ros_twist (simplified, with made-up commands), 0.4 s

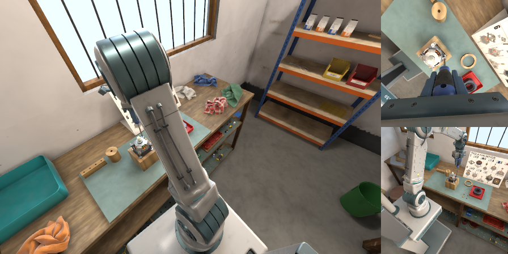R 549 -35 295, 0 1 -100, 89 -45 0, 31. Base. Camera -15 100 781, 53 -43 -73, -63 -77 0

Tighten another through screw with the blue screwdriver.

twist: {linear: {x: 0.002, y: 0.000, z: 0.020}, angular: {x: 0.01, y: -0.01, z: -0.49}}
gripper: {position: 0.021}
cmd_vel: {linear: {x: 0.000, y: 0.000}, angular: {z: 0.000}}
